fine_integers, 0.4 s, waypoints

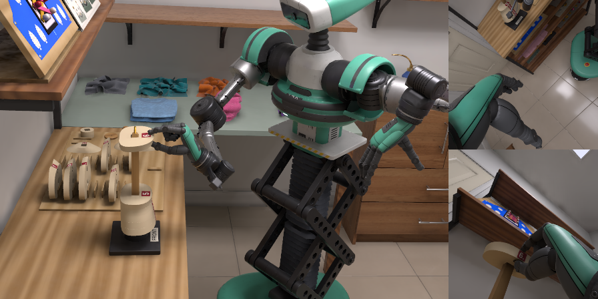R 618 -52 318, 81 -58 5, -4 3 100, 7, tips 15 32 124, 15 62 126, 7 45 62, -10 43 56, -22 42 51. L 338 494 362, -23 27 -93, -60 72 36, 96, tips 15 12 123, 21 -106 124, 4 -106 125, -13 -107 122, -28 -104 102. Base. Camera 1418 1063 910, -63 -66 -41, -74 67 6
61785,-5237,31823,13983,7160,7505,681,1452,3178,12449,1535,6228,12588,666,4489,6248,-1047,4279,5607,-2207,4179,5076,33828,49427,36211,10089,-27940,-5114,9600,1512,1202,12308,2105,-10570,12422,400,-10625,12528,-1251,-10686,12156,-2812,-10442,10219,0,0,0

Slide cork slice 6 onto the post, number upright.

61790,-5260,31848,13987,7156,7500,1811,1446,2383,12450,1479,6980,12588,666,4438,6715,-1047,4079,6007,-2161,4018,5385,33825,49432,36208,10089,-27940,-5113,9600,1512,1202,12308,2105,-10570,12422,400,-10625,12528,-1251,-10686,12156,-2812,-10441,10219,-2,-9,-2
